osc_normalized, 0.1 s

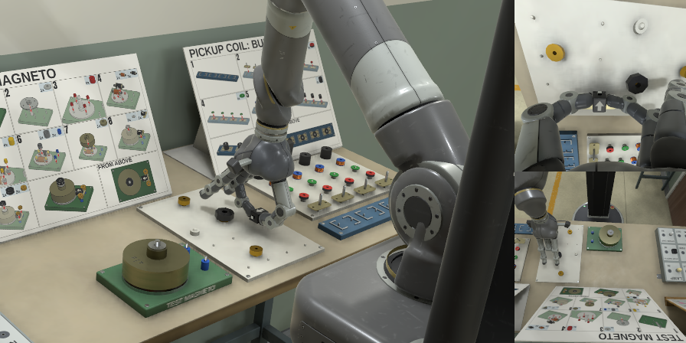R 583 -230 28, 5 -1 -100, 100 0 5, 19, tips 0 -23 158, 30 117 164, 0 19 160, -30 112 167. Camera -412 871 778, 62 -68 -40, -70 -71 11

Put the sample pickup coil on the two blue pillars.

[-0.026, 0.134, 0.016, 0.001, -0.002, -0.007, 0.95, 0.000, 0.000, 0.000, 0.000, 0.000, 0.000, 0.000, 0.000, 0.000, 0.000, 0.000, 0.000]
